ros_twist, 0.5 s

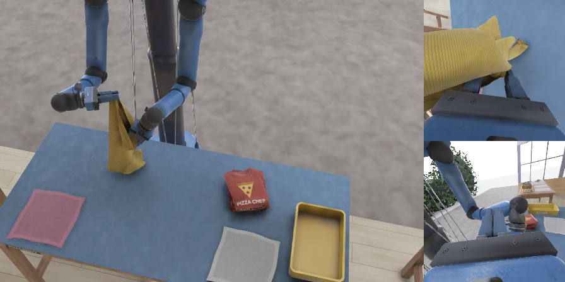R 451 -17 505, -39 92 2, 92 39 0, 6. L 472 32 261, -1 -53 -85, 0 85 -53, 49. Base. Camera 1572 622 1691, -63 -13 -77, -22 98 1

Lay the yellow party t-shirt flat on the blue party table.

right_twist: {linear: {x: 0.000, y: 0.000, z: 0.000}, angular: {x: 0.00, y: 0.00, z: 0.00}}
right_gripper: {position: 0.004}
left_twist: {linear: {x: 0.000, y: 0.048, z: -0.026}, angular: {x: 0.08, y: -0.01, z: 0.00}}
left_gripper: {position: 0.049}
cmd_vel: {linear: {x: 0.000, y: 0.000}, angular: {z: 0.000}}
